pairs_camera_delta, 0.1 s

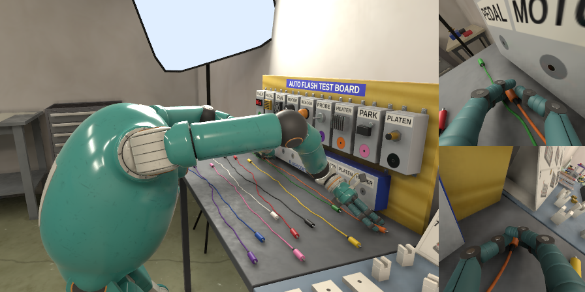R 453 224 879, 58 66 -48, -53 -14 -84, 0, tips 0 -7 142, 12 -2 142, -12 16 147. L 228 50 1550, 8 29 95, 90 40 -20, 6, tips 0 13 145, 12 -1 147, -12 -17 147. Base. Camera 462, -2 -97 -25

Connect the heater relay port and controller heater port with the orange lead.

R: position x=-5 y=-1 z=-2 rotation rx=+0.1 ry=+0.4 rz=+0.6 thumb thumb_x=+0 thumb_y=+22 thumb_z=-13 index index_x=+0 index_y=-14 index_z=-9 middle middle_x=+0 middle_y=-30 middle_z=-15 | L: position x=-5 y=+0 z=-2 rotation rx=-0.2 ry=-0.6 rz=+0.5 grip=-6 thumb thumb_x=+0 thumb_y=-26 thumb_z=-15 index index_x=+0 index_y=+19 index_z=-13 middle middle_x=+0 middle_y=+25 middle_z=-12 | base forward=+0 left=+0 turn_left=+0.0
